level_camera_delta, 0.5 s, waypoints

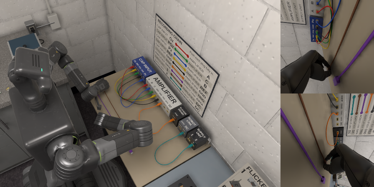R -37 1197 573, 42 71 -57, 85 -8 52, 1, tips 12 35 125, 16 58 127, 7 43 74, -10 40 66, -21 39 60. L -257 1197 962, -31 70 64, -86 8 -50, 1, tips 12 -35 125, 16 -58 126, 7 -43 74, -10 -40 66, -21 -39 59. Base. Camera 1209, 0 80 60, 100 0 0

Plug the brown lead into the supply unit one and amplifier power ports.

R531442502500477500499t503510497i502490496m500500495r500500495l501501495 L539441487499523501499t502491497i501509496m500500495r500500495l501499495 B500500500
